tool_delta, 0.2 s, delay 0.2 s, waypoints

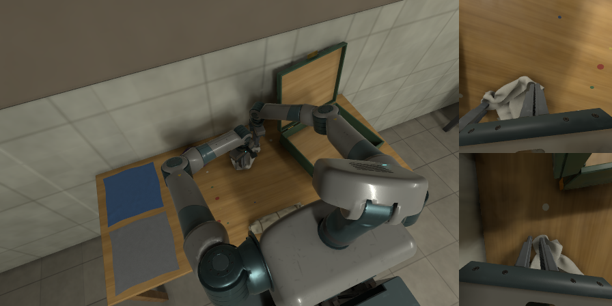R 107 1154 820, 0 100 0, 26 0 -96, 19. L 22 1110 639, 0 100 0, -70 0 -72, 2. Base. Camera 1168, -3 84 54, 100 4 0

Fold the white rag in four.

R500508502500500501491 L500500500500500500501 B501500500
